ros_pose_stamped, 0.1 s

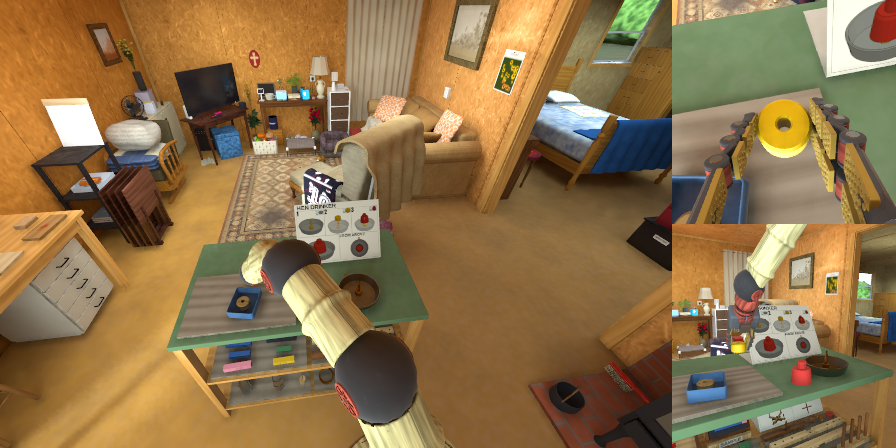R 868 63 142, 62 -31 -72, -45 -89 -1, 52. Camera 60 157 1010, 70 -34 -63, -43 -90 0
pose: {position: {x: 0.8677, y: 0.0626, z: 0.1422}, orientation: {x: 0.901, y: -0.217, z: 0.366, w: 0.083}}
gripper: {position: 0.0518}

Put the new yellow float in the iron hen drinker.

pose: {position: {x: 0.8394, y: 0.0156, z: 0.1405}, orientation: {x: 0.894, y: -0.247, z: 0.361, w: 0.100}}
gripper: {position: 0.0432}
